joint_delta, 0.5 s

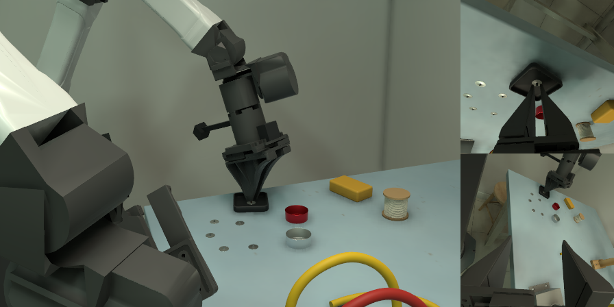R joints -32 -10 147 56 29 42, 254 -229 163, 38 80 -47, 87 -13 48, 75. L joints 24 30 103 29 80 -28, 432 128 21, 21 -28 -94, 80 60 0, 9. Camera 273 -726 414, 14 93 -34, 99 -16 -4

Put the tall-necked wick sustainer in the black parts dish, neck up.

L499463492545499498509
